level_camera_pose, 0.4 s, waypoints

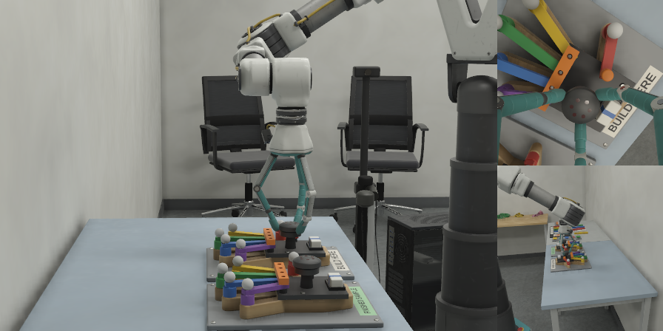R 84 371 1539, 0 100 0, 100 0 7, 41, tips 0 -27 199, 23 14 199, -23 14 199. Base. Camera 458, 0 16 99, 100 0 0
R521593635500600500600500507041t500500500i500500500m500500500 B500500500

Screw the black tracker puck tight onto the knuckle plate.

R521593635500600500561500421027t500512497i483491495m515489495
